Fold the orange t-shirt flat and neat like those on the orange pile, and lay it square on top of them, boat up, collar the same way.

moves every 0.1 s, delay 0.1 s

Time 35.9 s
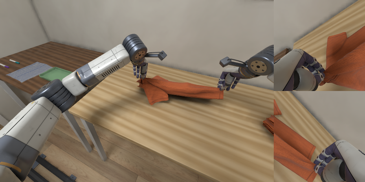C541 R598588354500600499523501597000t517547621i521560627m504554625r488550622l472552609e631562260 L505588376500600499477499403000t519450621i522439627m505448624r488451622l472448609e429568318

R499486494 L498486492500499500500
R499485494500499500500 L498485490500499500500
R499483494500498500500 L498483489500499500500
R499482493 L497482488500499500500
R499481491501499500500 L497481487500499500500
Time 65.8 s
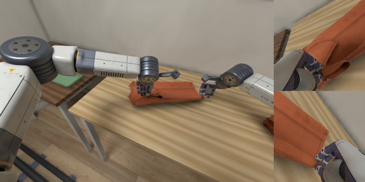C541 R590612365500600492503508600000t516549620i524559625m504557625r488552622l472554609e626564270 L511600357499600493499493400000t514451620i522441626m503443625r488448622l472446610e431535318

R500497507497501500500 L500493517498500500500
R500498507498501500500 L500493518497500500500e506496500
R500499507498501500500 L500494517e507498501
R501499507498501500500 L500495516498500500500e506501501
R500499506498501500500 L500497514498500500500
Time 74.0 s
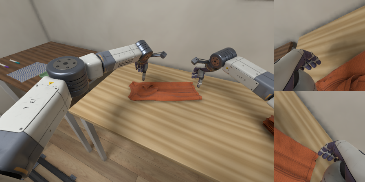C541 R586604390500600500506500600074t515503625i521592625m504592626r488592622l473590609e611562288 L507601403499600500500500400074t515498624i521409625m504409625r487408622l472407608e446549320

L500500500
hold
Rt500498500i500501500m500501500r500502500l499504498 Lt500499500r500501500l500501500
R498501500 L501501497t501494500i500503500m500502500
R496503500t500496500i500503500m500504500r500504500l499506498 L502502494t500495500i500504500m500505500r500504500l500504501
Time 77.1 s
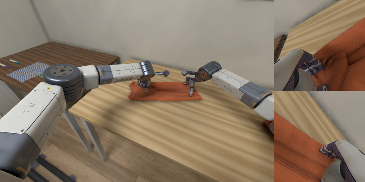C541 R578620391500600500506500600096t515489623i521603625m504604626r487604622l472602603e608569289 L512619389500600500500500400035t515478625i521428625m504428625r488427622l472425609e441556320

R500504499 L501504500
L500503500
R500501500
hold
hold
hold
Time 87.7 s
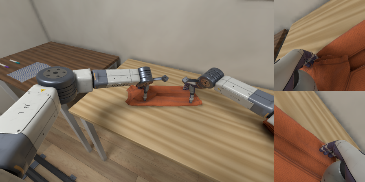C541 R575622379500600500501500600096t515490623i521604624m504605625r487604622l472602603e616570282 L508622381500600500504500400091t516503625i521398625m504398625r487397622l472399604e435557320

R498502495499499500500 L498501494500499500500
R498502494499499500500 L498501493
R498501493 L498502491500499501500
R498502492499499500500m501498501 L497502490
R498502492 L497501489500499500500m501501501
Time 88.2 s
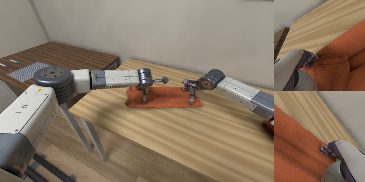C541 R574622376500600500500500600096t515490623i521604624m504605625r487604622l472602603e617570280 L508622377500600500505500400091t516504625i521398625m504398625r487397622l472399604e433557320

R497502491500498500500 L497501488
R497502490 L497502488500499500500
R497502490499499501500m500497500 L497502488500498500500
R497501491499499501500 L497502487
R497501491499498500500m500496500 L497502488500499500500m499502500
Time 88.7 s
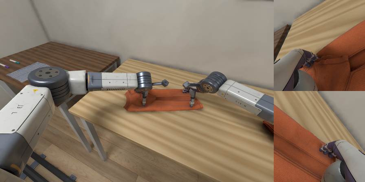C541 R573622371499600501498499600096t515490623i521604624m504605625r487604622l472602603e620570277 L506622371500600500508500400091t516504625i521398625m505398626r487397622l472399604e430557320

R497502491m500497501 L497502488
R497501491499499500500 L497502487500499500500
R497501490 L497502487500499500500
R498502490499499500500 L497502488500498501500m500501500
R498502491499498500500 L497502488
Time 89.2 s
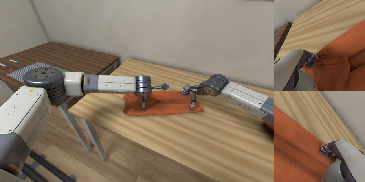C541 R571622366500600500495500600096t515490623i521604624m504604626r487604622l472602603e622570274 L505622364500600500510500401090t516504625i521398625m504398626r487397622l472399604e427557319

R497502491m500498500 L497502488m500501499
R497502491499499501500 L497502488500499500500
R497502491499499500500 L497502488
R497501490499498500500 L497502487499499500500
R497502490 L497501487500499500500
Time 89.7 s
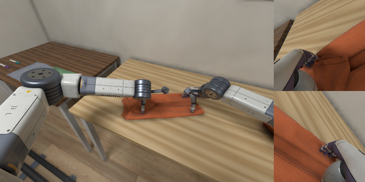C541 R570622361500600500493500600096t515490623i521604624m504604625r487604622l472602603e624570272 L503622358500600500512500401090t516504625i521398625m504399625r487397622l472399604e425558319

R498502490 L497501487500498500500m500500501
R498501491500499500500 L497502488
R497501491 L497502488m500499501
R497502492499499500500m500498501 L497502489500499501500
R498501492499499500500 L497502490
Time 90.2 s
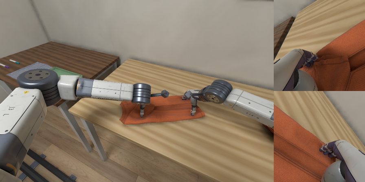C541 R568622356500600500491500600096t515490623i521604624m504604625r487604622l472602603e626570269 L502622352500600500514500401091t516504625i521398625m504397626r487397622l472399604e423558318

R498501493 L498502491500499500500m500501500
R498502495499499500500 L499502492
R499502496 L499502494
R499501497 L499502496
Lm500501500
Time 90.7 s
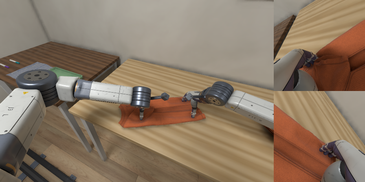C541 R568622354500600500490500599096t515490623i521604624m504605626r487604622l472602603e627569268 L501622348500600500515500401091t516504625i521398625m504398625r487397622l472399604e423559318

hold
R500502500
hold
L499501499m500502500
R500499500m500497500 L499499499
R500494500 L500495500
R500488500 L500488500
R500482501m501500500 L500482500t499501500m500499500
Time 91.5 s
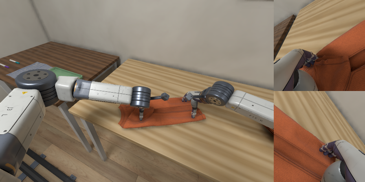C541 R568620353500600500490500599096t515490623i521604624m504602625r487604622l472602603e627568267 L501620348500600500515500401090t516504625i521398625m504399625r487397622l472399604e422558318

R500479500m500502500 L500479500t499503500
R500477500 L500478500t499504500
R500477501e500496501 L500477500e500485500
R500477501e501491501 L500476500
R500477500500499500500 L500477500
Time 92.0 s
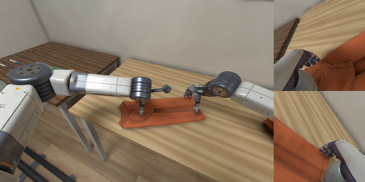C541 R567609353500600499490501599096t515490623i521604624m504604626r487604622l472602603e627565268 L501609348500600500515500401095t515508624i521398625m504398625r487397622l472399604e421551318

R501476500 L500477501
R500478500 L500478500
R500480500 L500480500
R500484500 L501485500
R500488500 L501488501
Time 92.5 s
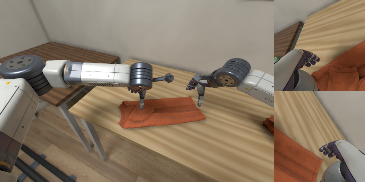C541 R568597353500600500489500599096t515490623i521604624m504604626r487604622l472602603e627560269 L501597348500600500515500401095t515508624i521398625m504398625r487397622l472399604e421546317

R500494500 L500494500
hold
L500500500
hold
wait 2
B500501498
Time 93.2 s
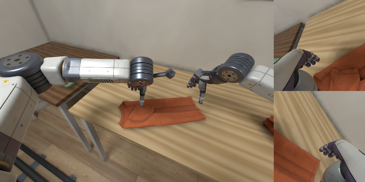C541 R568595353500600500489500599096t515490623i521604624m504604626r487604622l472602603e627560269 L501595348500600500515500401095t515508624i521398625m504398625r487397622l472399604e421545317

B501504492
B503508483
B505512473
B506516465
B506521457
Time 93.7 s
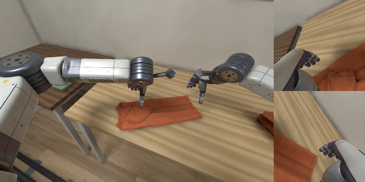C541 R568595353500600500489500599096t515490623i521604624m504604626r487604622l472602603e627560270 L501595348500600500515500401095t515508624i521398625m504398625r487397622l472399604e421545316

B507525449
R499499500 B507529442
B506533435
B506537431
B504540427
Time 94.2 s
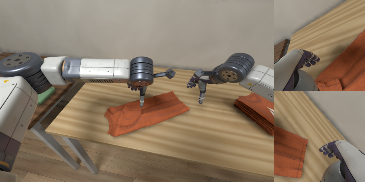C541 R568595353500600500489500599096t515490623i521604624m504604626r487604622l472602603e627560269 L501595348500600500515500401095t515508624i521398625m504398625r487397622l472399604e421545317

B502542423
B500543421
B496544420
B493545419
B492544419
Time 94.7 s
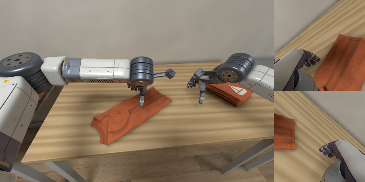C541 R568595353500600500489500599096t515490623i521604624m504604626r487604622l472602603e628560273 L501595348500600500515500401095t515508624i521398625m504398625r487397622l472399604e420545315

B489542422
B487538426
B486535429
B485531433
B485528439
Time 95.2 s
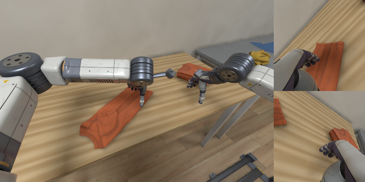C541 R568595353500600500489500599096t515490623i521604624m504604626r487604622l472602603e627560269 L501595348500600500515500401095t515508624i521398625m504398625r487397622l472399604e421545317

B486524446
B487520454
B489516461
B491511470
B493508478
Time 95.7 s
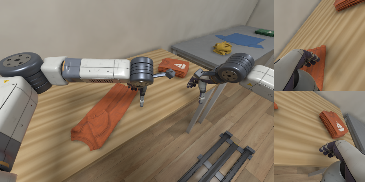C541 R568595353500600500489500599096t515490623i521604624m504604626r487604622l472602603e627560269 L501595348500600500515500401095t515508624i521398625m504398625r487397622l472399604e422545317

B496505487
hold
hold
hold
hold
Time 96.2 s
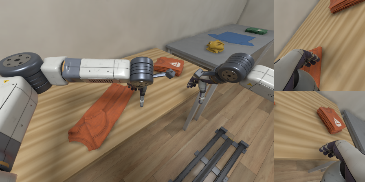C541 R568595353500600499489500599096t515490623i521604624m504604626r487604622l472602603e627560269 L501595348500600500515500401095t515508624i521398625m504398625r487397622l472399604e421545317

hold
hold
hold
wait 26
R499500500t500502501i500498501m500499500r500499500l500499500 L500500501r500501500l500501500
R494500503t500500501i500499501m500500499l500501500 L497500504500501500500
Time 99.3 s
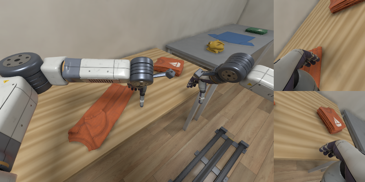C541 R568595353500600500489500599096t515490623i521604624m504604626r487604622l472602603e627560269 L501595348500600500515500401095t515508624i521398625m504398625r487397622l472399604e421545317

R488500506t500502501i500498501m500498500r500498500l499500500 L493500508500502500500t500499500i500502500r500502500
R481500509500501501500m500499500l500501499 L488500514500503499500t500494501i500505501m500502500l500499499
R476500511t500503500i500497500m500497500r500497500l500498501 L486500518500504498500t500496500i500503500m500504500r500503500l500499500
R470500514501501501500t500509502i500497501m500497500 L483501521500506499500t500488502i500507501
R465501516501501501500t500504500i500499500m500496500r500497500l500500501 L481501524500507499500t500498500i500503500m500504500r500504500l499500500
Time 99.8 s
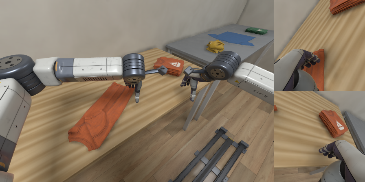C541 R557595358498600500490500600090t515494625i521598626m504601625r487601622l472600604e621560278 L495595356501600500508500400085t515502625i521403625m504402625r487401622l473402606e414547315

R460501518501502501500i500501499m500497500r500497500 L478501528500507498500t500493501i500505501
R457501520501502502500t500501499i500496499m500495500r500496500l500498501 L475501531501508497500t501483500i500509501m500506500r500505500l500503502
R456501521501502502500t500503500i500502499m500498500r500496500l500496502 L474502532501509498500t500501499i500502500m500504500l500501501e478503490
R456502520t500517501i500497500m500495500r500497500l500496502 L475502532500509498500t500504498i500501499m500505500r500504500l500502501e482501491
R457503519501502502500t500504500i500500499m500495500r500496500l500496502 L477502531500509498500t500506499i500497499m500501500r500504500l500504501
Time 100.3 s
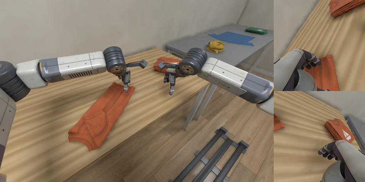C541 R534596369496600501493499600079t515502625i521597626m504596625r488596622l472596606e604561294 L482596372504600499492499400071t515495625i521410626m504408625r487407622l472405607e403549310

R460504519501502502500t500502499i500492499m500495500r500496500l500496502 L478503529501509498500t501488500i500505500m500504500r500506500l500506502
R462503519501502502500i500496499m500499500r500496500 L478503528501509498500t500497500i500504500m500504500r500504500l500502501
R464503517501502502500t500511500i500498501m500496500r500496500l500497501 L479504526500509497500t500489500i500506500r500505500l500504501
R466504516501502502500t500504500i500497500m500495500r500496500l500497501 L481504525500510497500t499502499m500504500r500504500l500504501
R468505516501502502500t500505500i500494499r500496500l500493501 L483504523501510498500t500492499i500504500r500505500l500506501
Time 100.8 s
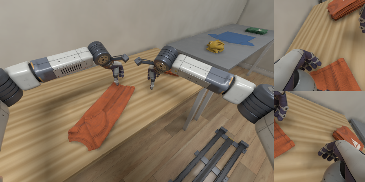C541 R513597379492600502497498600064t515511625i521590626m504589625r488590622l472591609e585562304 L471597387509600498475500403058t515487625i521415626m504413625r488414622l472412609e399552308

R470505515501502502500i500493499m500495500r500496500 L484505522501509498500t501477496i500513499m500508499r500504500l500504500
R473505513501502502500t500503500m500495500r500496500l500495500 L484506520501509498500t500498500i500504500m500505500r500505500l500504500
R475505512501502502500t500504500i500495500m500495500r500495500l500496500 L486505518501509498500i500502500m500505500r500504500l500504500
R478505511501502502500i500495500m500495500r500495500l500495500 L488506516500509498500t500502501i500503500r500506500l500505500
R480506510501502502500t500504500i500495500m500495500r500495500l500496500 L490506514500510498500t500502500i500502500m500505500r500504500
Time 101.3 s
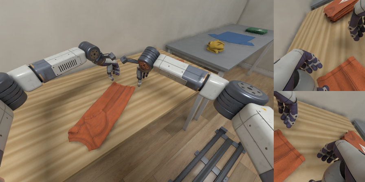C541 R499600386489599503501497600052t515514624i521581625m504581625r488583622l472582609e570562308 L463600397512599497459502409046t515482624i521422625m504420625r488421622l472419609e400557309

R482506510501502502500t500504500i500495500m500495500r500495500l500495500 L490506513500510498500t500497500i500505500m500505500r500505500l500504500
R485507509501502502500i500495500m500495500r500495500l500496500 L492506511501509498500i500502500m500505500l500504500
R487507507501502502500t500504500i500495500m500495500r500495500l500495500 L493507509501509498500t500497500i500502500m499500500r500505500l500506500
R491507505501502502500t500504500i500495500m500495500r500495500l500496500 L495508506500510498500t501481496i500510498m500504499
R493507505t500504500i500495500m500495500r500494500l500496500 L497508504500509499500t500496500i500504500m500505500r500504500l500504500
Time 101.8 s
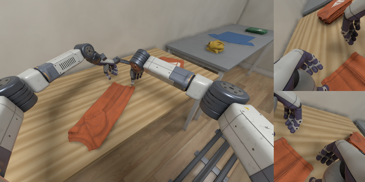C541 R490604390485599505505496600040t515519624i521573625m504573625r488575622l472575609e561564309 L459604403515599495443504418034t515476624i521428625m504425625r488428622l472426609e405561311

R496508504501501501500t500504500i500496500m500496500r500495500l500497500 L498508503500507499500m500504500
R496509503501501501500t500504500 L499509502500505499500t500504501i500499500m500499500
R498512503t500511498i500494499m500497499 L500512501t500494499i500504499m500501500
R499514502t500502500i500499500m500499500 L501514501t500502500i500499500e502503500
R500515502i500501500 L502514501i500499501
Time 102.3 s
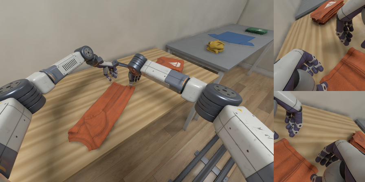C541 R489610392484599506506495600025t515528624i521567625m504568625r488570622l472572609e558566309 L459610404516598493437505423024t515470623i521433625m504429625r488430622l472428609e408565312

R500514502 L502514501
R500512501 L502513501
R500510501 L501510501
R500508501 L501508501
R501506500 L501505501
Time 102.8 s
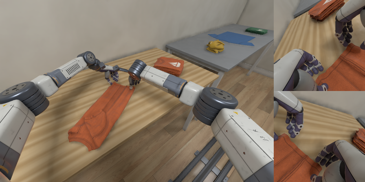C541 R489616393484599506506495600030t515525624i521570625m504569625r488570622l472572609e557569308 L459616404516598493437505422030t515476624i521431626m504430625r488430622l472428609e409567313

L500503500
L500501500
hold
hold
R499501500m500501500 L500501500i500499500l500499500
R499504500 L499503500
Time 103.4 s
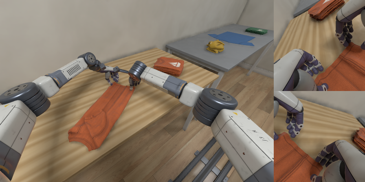C541 R489617393484599506506495600030t515525624i521570625m504569625r488570622l472572609e557570308 L459617404516598493437505422030t515476624i521431626m504430625r488430622l472428609e410568313

R498506500t500499500l500501500 L499506499r500499500
R498506500 L499506499
R498505499i500501500m500501500r500501500 L498506499t500501501
R499506499t500499500 L498505500
R499506499l500501500 L499505500t500501500i500499499m500499500l500499500
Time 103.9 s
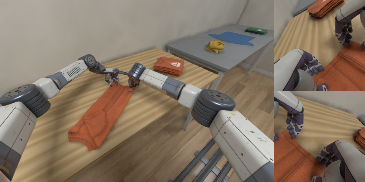C541 R488619392484599506506494600031t515524624i521570625m504570625r488571622l472573609e556571308 L459620404516598493437505423031t515476624i521430626m504430625r488429622l472428609e409569312

R499506500 L499506500501500500500i500499500
R499504500 L499505499
hold
R500501500
hold
hold
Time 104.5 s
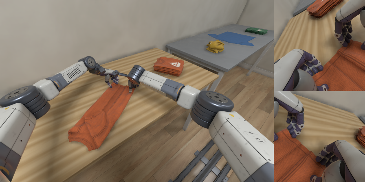C541 R488622392484599506506494600032t515523624i521570625m504571625r488571622l472573609e556572308 L458621404516599494437506423033t515477625i521429626m504429625r488429622l472427609e409570312

hold
Lt500501501
Rt500499500
R500501500 L500502500
R500502500 L500503500t500501500
R500503500 L501504500
R500503500 L501505500t500502500
R499503501
R499504501t499500500r500496500l500495500 Lt501500500i500501500r500503500l500503500
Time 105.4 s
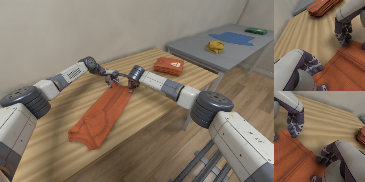C541 R488622393484598507506494600032t515523624i521571625m504571625r488571622l472573609e556572308 L459622404516599494437506423033t514477624i521429626m504429625r488429622l472427609e409571312

Rt501511498i500495499m500498500r500494500l500494500 Lt501491498i500506499m500501500r500506500l500506500
Rt502523494i500489498m500495499 L500505500t502482496i500510498m500504499
Rt503530490i500485496m500492498 Lt502476493i499512497m500506499
Rt502519493r500498500l500498500 L500504501t501483495r500502500l501502500
R500503500t500503500i500496500m500496500r500497500l500496500 Lt500495499i500503499r500503500l501503500
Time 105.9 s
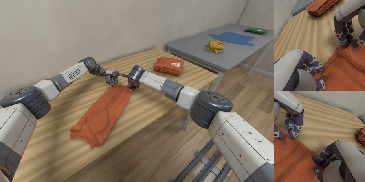C541 R488622392484598507506494600003t517545619i521560623m504565623r488565622l472567609e555572308 L459623404516599494437506423006t516457619i520440623m504434624r488435622l472433609e409571312

R500503500t499496502i500499500r500496500 L500502500t500504502i500500501r500503500l500504500
R500504500t499494503i500500501r500496500l500496500 L500503500t500506503i500499501r500503500
Rt499494503m500498501r500496500l500497500 L500504501t499507503i500499501m500501501l500502500
Rt499494502i500502501m500500501 Lt499507503r500502500l500502500
Rt499495502m500500501l500498500 L500505500r500502500
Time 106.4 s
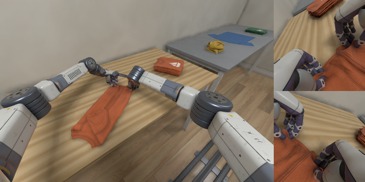C541 R488622393484598507506494600008t516539622i521560624m504563624r488560622l472562609e555572308 L459623404516599495437506423008t516460621i521439624m504435625r488438622l472437609e409571312

Rt499496501m500500501r500498500 Lt499507502r500503500l500502500
R499505500t499497501
Rt500496501i500502501m500501501r500501500l500502500 Lt499508502i500498501r500499500l500499500
Rt500493501i500504501m500502501r500506500l500506500 Lt499510503i500496501m500499501r500495500l500495500
Rt499492501i500505500m500504501r500508499l500508500 Lt499512503i500495501m500498501r500493499l500492500
Rt499492501i500504500r500508500 Lt499512502m500498500r500494500
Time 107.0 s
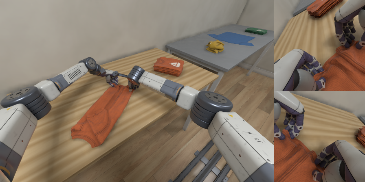C541 R487622393484598507506494600015t516533623i521564625m504563624r488562622l472564609e555572309 L459623404516599495437506423012t516462622i521437625m504435625r488438622l472436609e409571312

Rt499493501m500504501r500505500 Lt499513502i501497500
R500504501t499493502m500504502r500502500 L499506500t499514502
Rt499493501 Lt499514503
R500505501t499497501r500496500l501497500 Lt499508502i499500500r500504500l500504500
Rt500509498i500496499m500499500r500494500l501495500 Lt500494499i499506499m500503499r500506500l500506500
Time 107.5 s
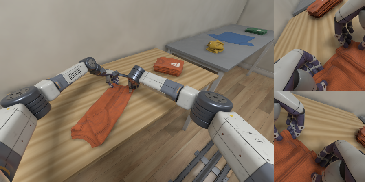C541 R487622393484598507506494600023t515528624i521566625m504566625r488568622l472569609e555572309 L459622404516599495437506423022t516470623i522433625m504433625r488433622l472431609e409571312

Rt501520494i499490497m500496499 Lt501480494i499512497m500506498
Rt503529489i499486496m500494498 L499506501t503470488i500517494m500509497
Rt503526488i499486495m500493497r500498500l500499500 Lt503472487i500516494m500509497
Rt503522489i500487496m500492498l500498500 Lr500502500l500502500
Rt502519491r500498500 Lt501483492i499513496r500502500l500503500
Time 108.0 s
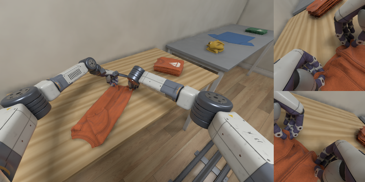C541 R487622393484598507506494600001t516545620i520560624m504562623r488561622l473563609e555572308 L459623404516599495437506423001t517456620i521441624m504439623r488440622l472437609e409571312

Rt502516492i500488496m500494499l500498500 L500504500t500488495i499510497m501504499r500503500l500503500
Rt501512495i499490497m500495499r500497500l500497500 L500505500t500493498i499508498m501503500l500503500
R499505500t500506498i499493498m500496500r500497500 Lt499497500i500505499m500502500r500503500
Rt500504499 Lt499498500m500502500
Rl500499500 Lt499499500l500501500
R500505500t501508497i500492498l500499500 Lt499497499i499506499m500503500r500502500
Rt502519491i500487495m500493498r500499500 Lt500487494i499511496m500505498
Rt504528484i500481492m500490496 Lt502477488i499517494m500508497l501501500
Rt504531481i499479491m501489496l500499500 Lt504468480i499522490m501511495
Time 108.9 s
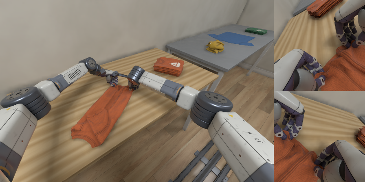C541 R487622393484598507506494600000t517544621i521559625m504560624r488557622l473559609e555572308 L459623404516599495437506423001t517457621i521441625m504441624r487443622l472442609e409571312

Rt504532480i498478490m501489496r500499500 Lt504467479m501511495
Rt504532479m501488496l500499500 Lt504467479i498523489m501511495r500502499l500502500
Rt505533479i499476489r500498500l500498500 Lt504467479i498524489m500512495r500503499
Rm500487495 Lt504466479i497524489
Ll500501500
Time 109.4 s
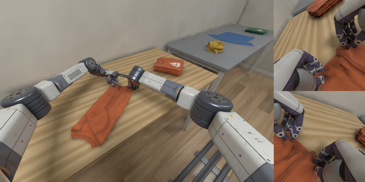C541 R487622393484598507506494600000t518545621i523559625m505560624r488556622l473558609e555572308 L459623404516599495437506423000t518456621i523441625m504442624r487445622l473444609e409571312

R500505501r500499500l500499500 L499506501i499525489m501512495r500502500
R500505501i498475489 Lt505466478i499526488l500501500
Rt505533478 Ll500501500
Rm501487495 Lm502513495r500502500l500501500
Rt505534478r500499500l500499500
Rm501487495 Li499527488
Lt505465478m500512494
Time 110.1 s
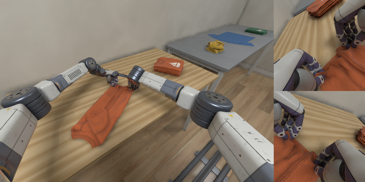C541 R487622393484598507506494600000t517545621i521559625m504559625r488553621l472555609e555572309 L459623404516599495437507423000t517455622i522441626m505443625r487448622l472446609e409571312

Ri498475488m501486494 Ll500501500
Lt504464477m500513494r500501500
R500504501 L499505500i497527487r500502500
R500501500 L499503500l500501500
R500498500 L499499500
R500494500 L498494500
R500489499t504535477 L498489499499500500500
R500486498i497474488r500499500 L498485499t503469481i497524489m500512494
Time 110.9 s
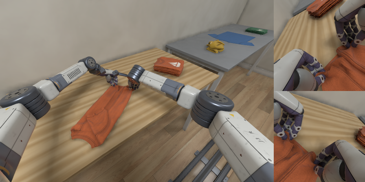C541 R488621392484599506506494600000t517545621i522559625m505558625r488553621l472555609e556571308 L459622403516599494437506423000t518455622i523441626m505443625r487449622l472447609e409570312

R500484498499500501500 L498483499t501475488i497520492m500509496
R500482497l500499500 L498481499499500500500t500483492i498516494m500507497
R499481496 L497480497t501485494i499515495
R499482495501500500500 L496481496500500500500
R499481494 L496481495501500500500
